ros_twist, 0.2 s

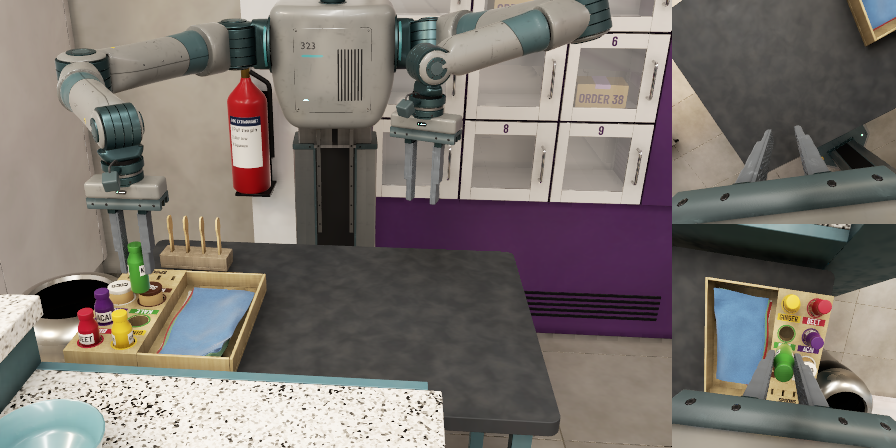R 718 -340 139, -1 0 -100, -8 -100 0, 32. L 529 185 199, 1 -1 -100, -43 -90 0, 38. Base. Camera 1843 41 731, -91 -2 -41, -2 100 -1

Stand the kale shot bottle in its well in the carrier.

right_twist: {linear: {x: 0.059, y: -0.010, z: -0.101}, angular: {x: 0.00, y: 0.00, z: 0.00}}
right_gripper: {position: 0.030}
left_twist: {linear: {x: 0.000, y: 0.002, z: 0.000}, angular: {x: 0.00, y: 0.00, z: 0.00}}
left_gripper: {position: 0.038}
cmd_vel: {linear: {x: 0.000, y: 0.000}, angular: {z: 0.00}}
